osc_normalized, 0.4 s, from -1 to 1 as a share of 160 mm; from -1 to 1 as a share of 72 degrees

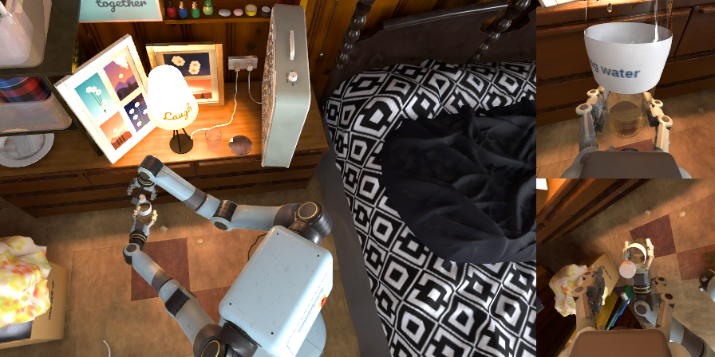R 719 -43 656, 25 22 -94, -90 -31 -31, 70. L 731 -25 464, 49 -78 -40, -86 -50 -9, 56. Camera 124 183 1942, 16 -41 -90, -83 -55 10

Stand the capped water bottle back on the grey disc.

[-0.040, -0.015, -0.023, 0.001, -0.144, 0.180, -0.85, 0.000, 0.000, 0.000, 0.000, 0.000, 0.000, 0.02]
